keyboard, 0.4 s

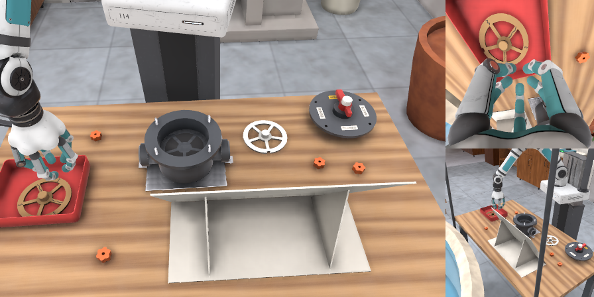R -370 626 483, 0 100 0, 91 0 41, 30, tips 0 -24 147, 22 -7 147, 13 18 147, -14 19 146, -22 -7 147. Camera 724, 1 76 65, 100 -1 0

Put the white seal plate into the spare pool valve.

> d99 r24 w35 z9
